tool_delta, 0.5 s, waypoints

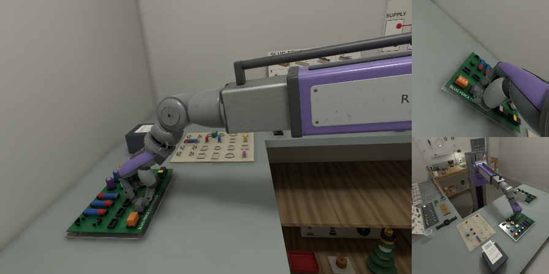R -182 332 470, -2 100 0, -99 -2 16, 0, tips 15 38 122, 16 62 122, 7 32 70, -8 29 64, -17 31 57. Base. Camera 376, -4 38 93, 99 10 0

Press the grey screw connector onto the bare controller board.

R500500514500500500501t505528485i505471489m500500500r500500499l501500501 B500500500
